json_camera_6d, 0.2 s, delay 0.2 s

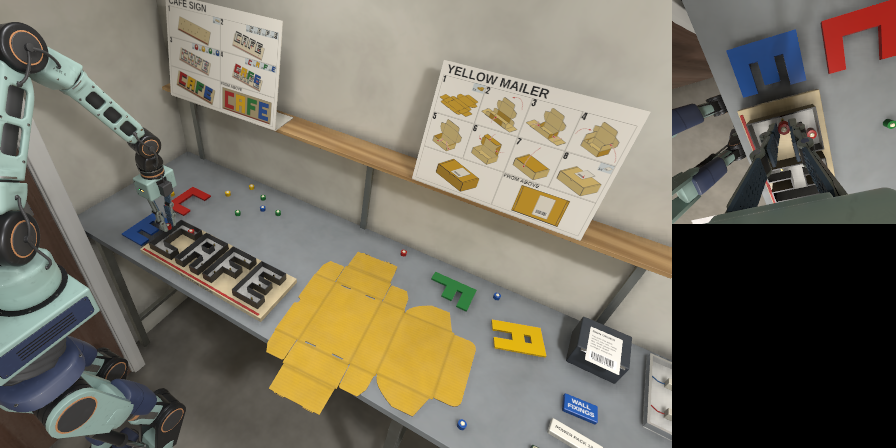R -520 -6 1317, -5 75 66, 52 -55 66, 19. Base. Camera 1760, 5 -75 -66
{"arm": {"position": [-0.520, -0.006, 1.317], "rotation": [-0.855, -0.372, 0.362, 0.517, -0.549, 0.657], "gripper": 0.019}, "base": [0.000, 0.000, 0.000]}

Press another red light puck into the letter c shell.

{"arm": {"position": [-0.522, 0.003, 1.322], "rotation": [-0.854, -0.372, 0.364, 0.518, -0.542, 0.662], "gripper": 0.009}, "base": [0.000, 0.000, 0.000]}
